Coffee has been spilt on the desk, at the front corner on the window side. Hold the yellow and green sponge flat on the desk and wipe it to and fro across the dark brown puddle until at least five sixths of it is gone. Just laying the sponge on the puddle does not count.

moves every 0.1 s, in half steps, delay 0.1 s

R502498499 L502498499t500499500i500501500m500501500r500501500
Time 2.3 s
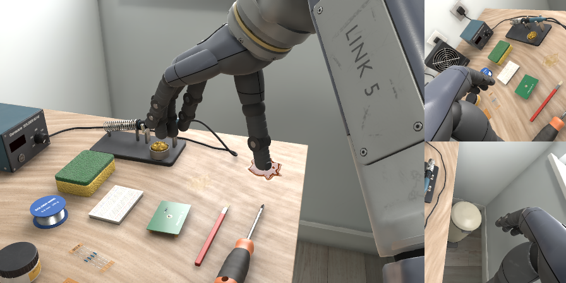C530 R544540425500600500425500566096t515488623i521606624m504606625r487607622l472604602e629530428 L501555337500600500575500433096t515512623i521394624m504394625r487393622l472396602e526551257

L491500510501498502500t500496501i500505501m500505500r500505500l500503502
L476502526501496502500i500506501
L458504544501492502500t500495501m500505500r500505500l500503502
L442506558502488504500t500494501m500500501r500503500l500503501
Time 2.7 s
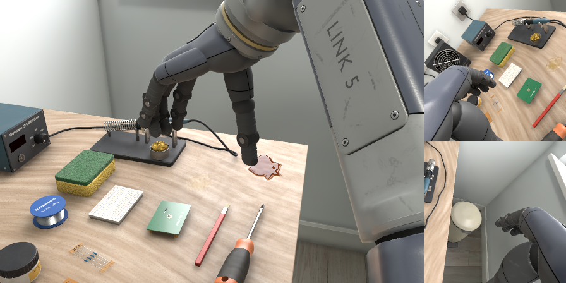C530 R544540425500600500425500566096t515488623i521606624m504606625r487607622l472604602e629529428 L495556342499600500577501436093t515508624i521400625m504399625r488398622l472399604e523549261

L434508565502488506500t500490502i500504501m500501500e474478550
L429508572505486507500t499500500i500500501m500502500e475476554
L425508574505486507500t500502500i500499500e477474562
L426508576503486507500m500501500e479474568
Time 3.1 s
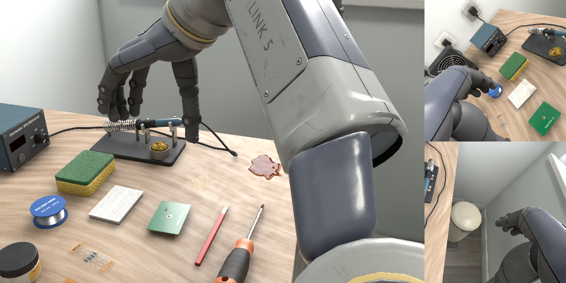C530 R544540425500600500425500566096t515488623i521606624m504606625r487607622l472604602e629529428 L481557356497600502582504443087t515503625i521401626m504400625r488400622l472401605e519545270

L424508576503486507500e483472573
L424508576503486507500i500496499e488470577
L425508574505484507500i500494498e493466579
L425508574505484507500i500495498
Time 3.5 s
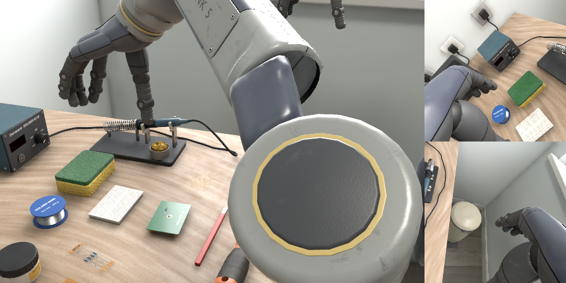C530 R544540425500600500425500566096t515488623i521606624m504606625r487607622l472604602e629530428 L464560373493600503587508452089t515505625i521402627m504401625r488400622l472401605e515539286

L427518573503486507500i500498499
L430536569503486507500i500499499
L447556553505486507500i500498499
L469572533505486507500
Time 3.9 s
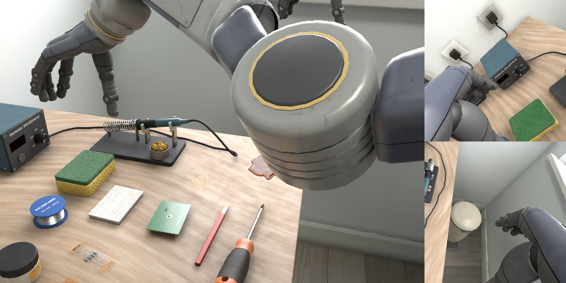C530 R544541425500600500425500567096t515488623i521606624m504606625r487607622l472604602e629529428 L447568389488599504592512463088t515505625i521404627m504401625r488400622l472401604e518531309

L485574515503488507500
L495564504502492506500
L501542497502494504500
L503518497
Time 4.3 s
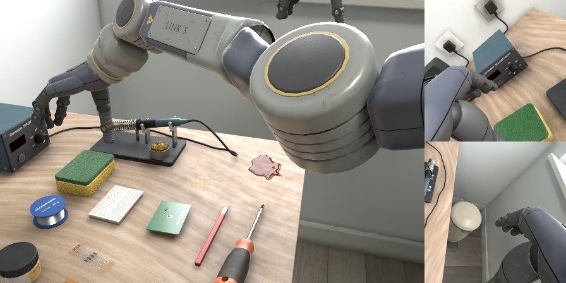C530 R544540425500600500425500566096t515488623i521606624m504606625r487607622l472604602e629529428 L445581392485599504594515469088t515505625i521405627m504401625r488400622l472401605e521533314

hold
hold
hold
hold
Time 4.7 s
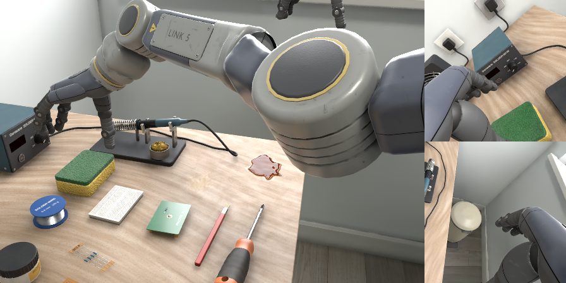C530 R544540425500600500425500566096t515488623i521606624m504606625r487607622l472604602e629529428 L445582392484599505594516470088t515505625i521405627m504401625r488400622l472401605e521535315

hold
L503496497
L505494496
hold
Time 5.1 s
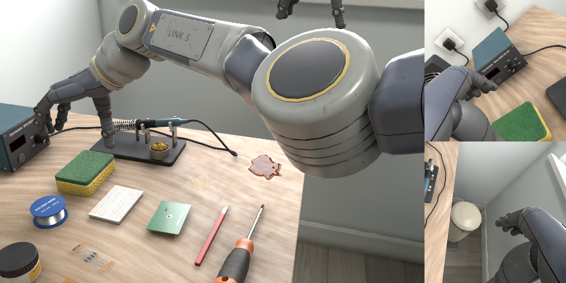C530 R544540425500600500425500566096t515488623i521606624m504606625r487607622l472604602e629529428 L445582392484599505594516470088t515505625i521405627m504401625r488400622l472401605e521535314

hold
L504502498t500501500i501493498r500501500l501503502
L506520498500500496500t500497500i500500498m500505500r500505500l500505503
L508542494499500494500i500503499
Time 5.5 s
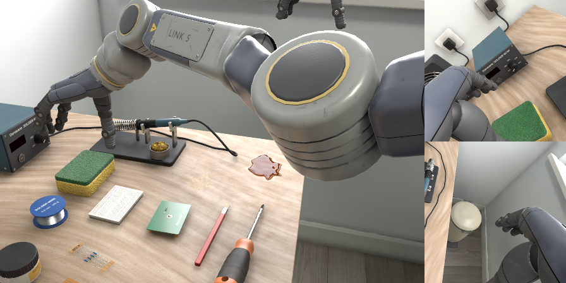C530 R544540425500600500425500566096t515488623i521606624m504606625r487607622l472604602e629529428 L445582391485599505594516470089t515506625i521403627m504401625r488401622l472402605e521535314

L508556494499500494500i500505499r500505500l500502501
L506560498498500494500t500498499i500501499m500503500r500503500l500501500
L504550498t500498500i500500499
L504532498t500497500
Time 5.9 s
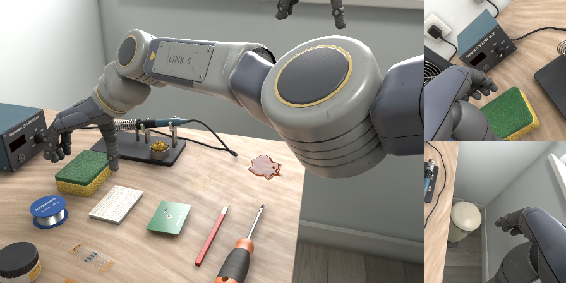C530 R544540425500600500425500566096t515488623i521606624m504606625r487607622l472604602e629529428 L446595391490599503595511470080t515502625i521407626m504406625r488406622l472406607e524537318

L503516497t500495501i500503501m500502500
Lt500498500i500501500m500501500
Lt500497500i500503500m500501500
Lt500492500i500505500m500502500
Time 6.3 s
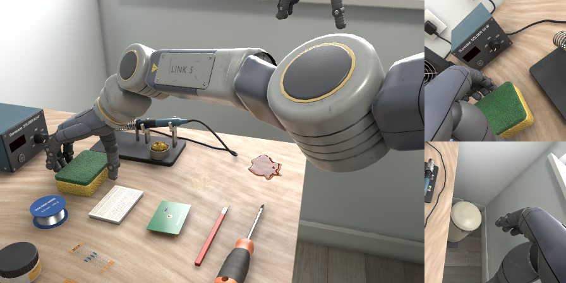C530 R544540425500600500425500566096t515488623i521606624m504606625r487607622l472604602e629529428 L446599391490599503595511470074t515498625i521409626m504408625r488407622l472406607e526537320

Lt500501500i500498500m500499500
Lt500503499m500499500
Lt500497499i500507500m500508500r500508500l501512502
Lt500491500i500511500m500512500r500512500
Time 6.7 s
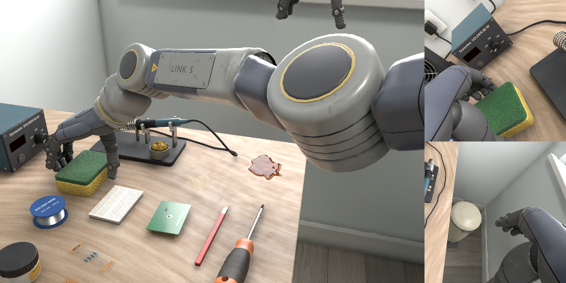C530 R544540425500600500425500566096t515488623i521606624m504606625r487607622l472604602e629529428 L446598391490599503595511470074t515497625i521408626m504408625r488407622l472406607e526537320

Lt500489500m500512500r500512500
Lt500494500i500500499m500501500r500505500l500502500
Lt501479497i500508499m500504499r500504500l500501500
Lt502464492i500516498m500508498r500503500l500502500
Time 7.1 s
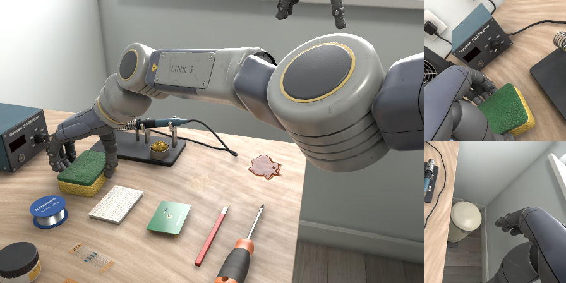C530 R544540425500600500425500566096t515488623i521606624m504606625r487607622l472604602e629529428 L446598391490599503595511470057t516489625i521417625m504417626r488418622l473417609e526537320

L503492497t503461489i500521497m500512497r500505500l500503500
L503478497t501472492m500512498r500508500l500507500
L503464497t500486497i500512498m500510499r500510500l500509500
L506452498t499497500i500508499m500507500r500510500l500508500
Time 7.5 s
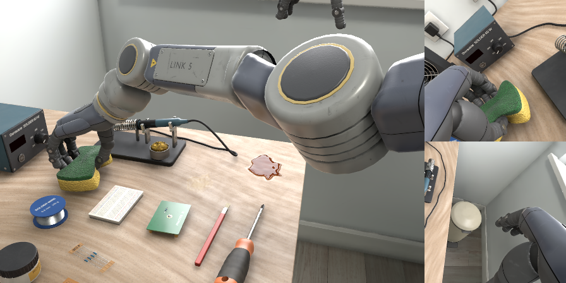C530 R544540425500600500425500566096t515488623i521606624m504606625r487607622l472604602e629529428 L446596391490599503595511470026t518467621i521427625m504425624r488423622l473423609e525537319

L508442499t498499500i500506499r500509500l500506500e484484483
L512436497t498499500i500505500m500504500l500504500
L516438497t498498500i500504500m500503500
L520446500t499497500i500503500m500502500r500504499
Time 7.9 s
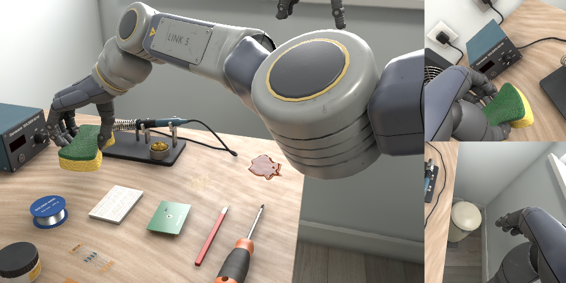C530 R544540425500600500425500566096t515488623i521606624m504606625r487607622l472604602e629530428 L448583391489599503595511470033t517476624i521427625m504428625r487430623l473430609e521535314

L518464501t499496500i500502500
L510484498t499496499
R502500499 Lm500501500
Lt499494499
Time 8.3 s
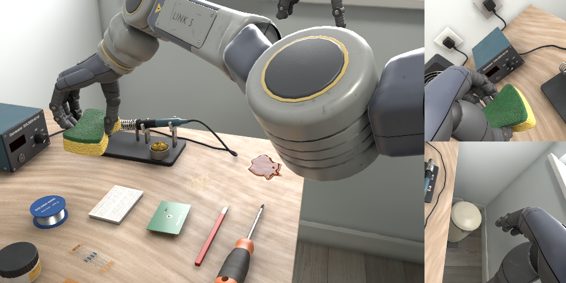C530 R545540425500600500425500566096t515488623i521606624m504606625r487607622l472604602e629530428 L450577391489599503595511470040t516482625i521426626m504428625r487431622l473431609e520534312

Lt499493499i500502499
Lt499493499
hold
L503498501t499493499i500503500
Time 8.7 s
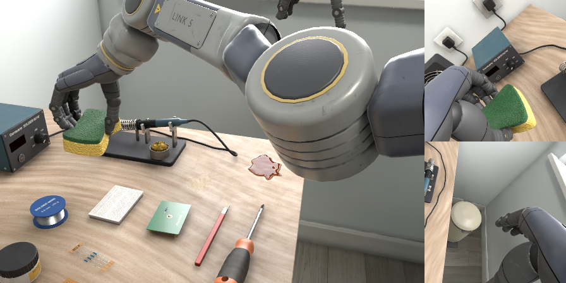C530 R544541425500600500425500566096t515488623i521606624m504606625r487607622l472604602e629530428 L450577391490599503595511470042t516483625i521426625m504427626r487431622l473431609e520534312

hold
Lt499493499
hold
hold
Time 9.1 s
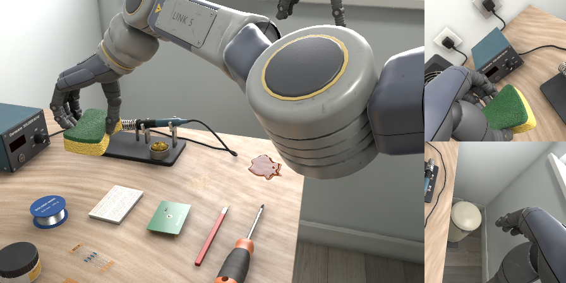C530 R544541425500600500425500566096t515488623i521606624m504606625r487607622l472604602e629530428 L450577392490599503595511470042t516484625i521425626m504427626r487431622l473431609e520534313

L520492502500508500500
L543486510500518500500
L559484516500526500500
L569484518500532500500e495516474
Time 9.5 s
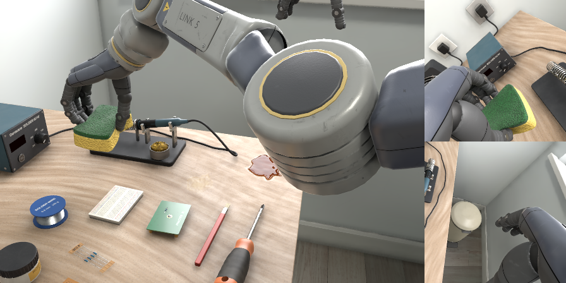C530 R544541425500600500425500566096t515488623i521606624m504606625r487607622l472604602e629530428 L456575393490599504592511461043t516484625i521425626m504427626r487431622l473431609e519535310

L577488521500536500500e498516475
L579492522499536498500e503518481
L581496522499536498500e503518488
L580498524499536498500e505516491
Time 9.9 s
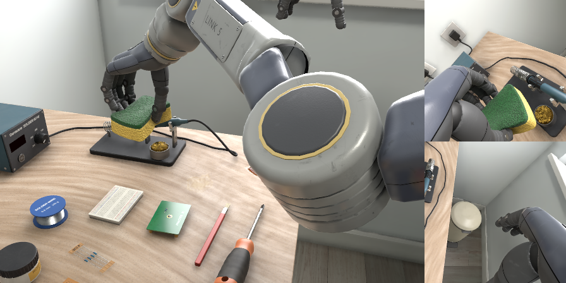C530 R545541425500600500425500566096t515488623i521606624m504606625r487607622l472604602e629530428 L473573398491599506578511439043t516484625i521425626m504427626r487431622l473431609e519540304

L579500522500536500500e504514494
L579498522500538500500
L579498522499538498500
L580498524499536498500
